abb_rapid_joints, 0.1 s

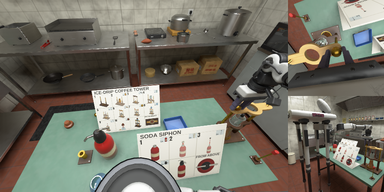R joints 105 111 -93 86 -69 88 162, 514 -487 1072, 0 0 -100, 3 100 0, 38. Torso joints 683. Base. Head -7 46. Camera 250 -10 1476, 69 -8 -72, -12 -99 0
MoveAbsJ [105.1,111.2,-93.2,86.1,-68.6,88.4,161.7], vmax, fine, tool0;
g_MoveTo 37.6;
Set_torso [683.1];
Set_base [0.0,0.0,0.0];
Set_head [-7.0,45.8];

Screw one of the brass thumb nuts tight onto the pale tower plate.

MoveAbsJ [105.2,109.4,-91.2,86.3,-70.5,90.0,139.5], vmax, fine, tool0;
Set_base [-0.2,-0.1,0.0];
Set_head [-7.1,45.7];
